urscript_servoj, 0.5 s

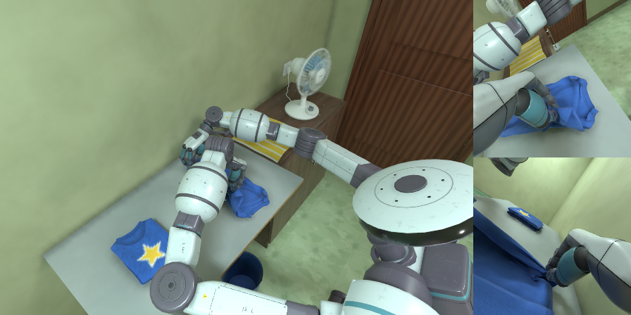R joints 112 31 -66 52 -54 69 109, 961 -143 49, 7 39 -92, 17 90 39, 0, tips 21 46 153, 30 61 154, 4 59 154. L joints 121 22 -74 97 92 -82 -13, 688 -105 99, -1 24 -97, -5 97 24, 0, tips 22 -52 151, 32 -69 155, 6 -65 153. Torso joints 287. Camera 267 518 970, 40 -61 -69, -84 -54 0
servoj([1.9568, 0.5466, -1.1517, 0.9006, -0.9485, 1.2115, 1.9085]) # right
rq_move(255) # right
set_thumb([0.021, 0.046, 0.153]) # right
set_index([0.030, 0.061, 0.154]) # right
set_middle([0.004, 0.059, 0.154]) # right
servoj([2.1079, 0.3774, -1.2902, 1.6891, 1.6026, -1.4364, -0.2222]) # left
rq_move(255) # left
set_thumb([0.022, -0.052, 0.151]) # left
set_index([0.032, -0.069, 0.155]) # left
set_middle([0.006, -0.065, 0.153]) # left
set_torso([0.287])

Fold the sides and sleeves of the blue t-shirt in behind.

servoj([1.8912, 0.5695, -1.0817, 0.9006, -0.8707, 1.1965, 1.8415]) # right
set_thumb([0.025, 0.078, 0.140]) # right
set_index([0.028, 0.040, 0.144]) # right
set_middle([0.006, 0.050, 0.149]) # right
servoj([2.1283, 0.2897, -1.3660, 1.6456, 1.5344, -1.4517, -0.0411]) # left
set_thumb([0.025, -0.077, 0.140]) # left
set_index([0.029, -0.050, 0.146]) # left
set_middle([0.007, -0.058, 0.149]) # left
